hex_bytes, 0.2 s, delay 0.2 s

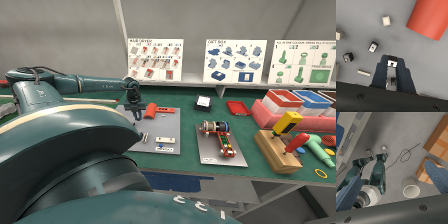R 394 147 -138, 0 100 0, 68 0 -73, 110. L -175 445 496, 0 100 0, 100 0 5, 15. Base. Head 47 39. Camera 522, 0 63 78, 100 0 0

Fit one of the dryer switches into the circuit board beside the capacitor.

80080080080080080000076D96476C7FD807817FFF800800800800800
